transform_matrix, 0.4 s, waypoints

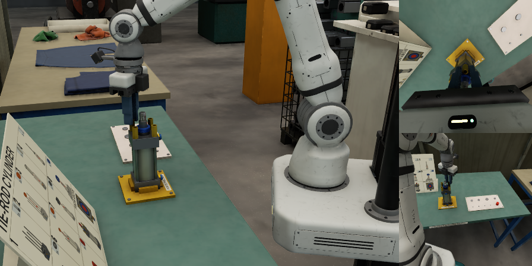R 532 63 188, 0 1 -100, -20 -98 -1, 19. Base. Camera 229 1040 573, 12 -91 -39, -99 -14 1
matrix: 0.980 -0.201 0.001 0.532 -0.201 -0.980 0.007 0.063 0.000 -0.007 -1.000 0.188; gripper: 0.019
base: 0.000 0.000 0.000

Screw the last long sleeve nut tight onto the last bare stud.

matrix: 0.980 -0.200 0.001 0.532 -0.200 -0.980 0.007 0.063 -0.001 -0.007 -1.000 0.188; gripper: 0.007
